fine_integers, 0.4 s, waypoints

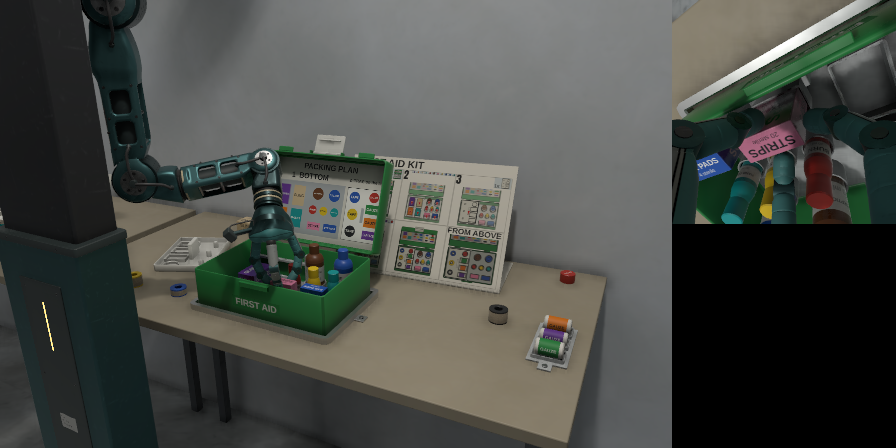R 171 -272 888, -4 -13 -99, 85 52 -11, 36, tips 0 -26 153, 22 13 152, -23 14 153. Base. Camera -720 -926 1391, 82 47 -33, 49 -87 -3
17119,-27248,88784,15122,27151,-2163,3608,0,-2616,15253,2239,1293,15248,-2338,1350,15282,0,0,0

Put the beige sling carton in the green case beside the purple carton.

17435,-26609,93267,14455,27518,-2259,7158,0,-4564,15261,3905,2304,15251,-3934,2221,15285,-1,0,0
